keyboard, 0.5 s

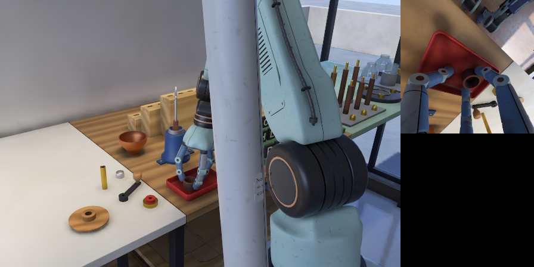R -5 524 848, -17 97 -18, -68 -25 -69, 46, tips 0 -38 147, 25 11 152, -25 11 151. Base. Camera 552, 1 42 91, 100 -3 0

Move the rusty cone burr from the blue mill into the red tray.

> a4 r45 w16 k1 j1 z23 thumb 0 -6 0 index 10 9 -4 middle -10 9 -4
